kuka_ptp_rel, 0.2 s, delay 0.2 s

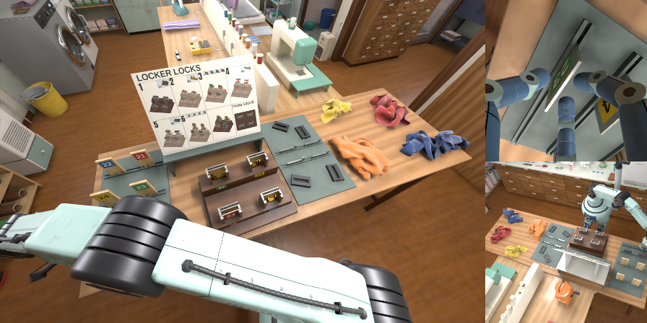R joints -72 60 58 -8 61 66, 181 633 71, 0 -1 -100, 98 18 -1, 25, tips 0 -26 147, 15 9 147, -15 9 146. Torso joints 280. Base. Camera 42 201 715, 55 -8 -83, -14 -99 0

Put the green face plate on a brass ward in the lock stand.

GRIP(15.5)
SET_thumb({thumb_x 0.0, thumb_y 2.5, thumb_z 0.5})
SET_index({index_x -1.9, index_y -1.0, index_z 0.0})
SET_middle({middle_x 1.3, middle_y -1.0, middle_z 0.1})
